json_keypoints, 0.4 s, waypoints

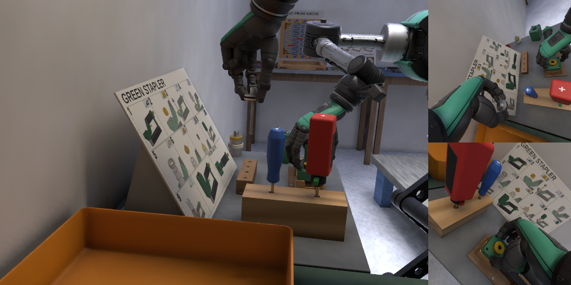R 469 59 889, 0 0 -100, 100 -5 0, 47, tips 15 16 125, 21 77 125, 4 79 126, -13 78 122, -28 80 110. L 643 210 1069, 4 9 -100, -32 95 7, 23, tips 15 -23 124, 24 -60 125, 6 -62 125, -11 -43 56, -22 -42 51. Base. Camera 805 917 1186, -13 -95 -27, -99 13 2
{"right": {"points": [468.7, 59.4, 1008.9, 435.6, 60.7, 888.8, 502.2, 57.4, 888.9], "thumb": [14.9, 16.4, 124.5], "index": [21.1, 77.3, 125.1], "middle": [4.0, 78.9, 125.9], "ring": [-12.6, 78.0, 122.0], "little": [-27.6, 79.8, 109.7]}, "left": {"points": [638.8, 199.2, 1188.1, 636.5, 230.4, 1070.3, 650.0, 189.7, 1067.1], "thumb": [14.6, -23.1, 124.3], "index": [24.4, -59.9, 125.3], "middle": [6.2, -62.4, 124.9], "ring": [-10.5, -42.7, 56.1], "little": [-22.1, -41.9, 51.2]}, "base": [0.0, 0.0, 0.000]}

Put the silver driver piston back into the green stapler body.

{"right": {"points": [468.2, 55.9, 1044.5, 426.6, 57.8, 924.5, 509.6, 53.5, 924.5], "thumb": [14.9, 7.4, 124.5], "index": [21.1, 85.3, 125.1], "middle": [4.0, 85.9, 124.8], "ring": [-12.6, 86.0, 122.0], "little": [-27.6, 87.8, 109.7]}, "left": {"points": [639.6, 189.0, 1186.4, 638.9, 213.0, 1068.0, 648.5, 187.0, 1065.9], "thumb": [16.3, -31.0, 122.5], "index": [22.7, -55.8, 124.4], "middle": [6.1, -59.5, 123.8], "ring": [-10.7, -43.0, 55.7], "little": [-21.4, -41.0, 51.8]}}
